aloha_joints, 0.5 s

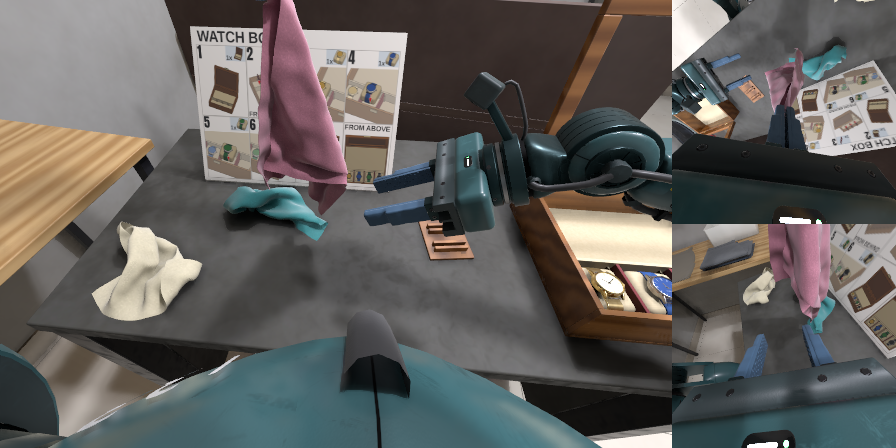R joints 80 57 -77 131 -81 37 -12, 369 -22 180, 15 85 -50, 99 -17 0, 50. L joints 162 16 -143 84 -17 81 172, 431 108 380, 9 -18 -98, 65 75 -8, 2. Torso joints 253. Base. Head 6 49. Camera 107 8 428, 66 7 -75, 10 -100 0
[2.832, 0.278, -2.490, 1.460, -0.302, 1.415, 3.007, 0.02, 1.391, 0.998, -1.349, 2.285, -1.422, 0.651, -0.205, 0.45, 0.253, 0.000, 0.000, 0.000, 0.100, 0.851]

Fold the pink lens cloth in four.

[2.773, 0.254, -2.462, 1.376, -0.357, 1.416, 3.014, 0.00, 1.479, 0.908, -1.413, 2.333, -1.805, 0.658, 0.287, 0.49, 0.254, 0.000, 0.000, 0.000, 0.101, 0.851]
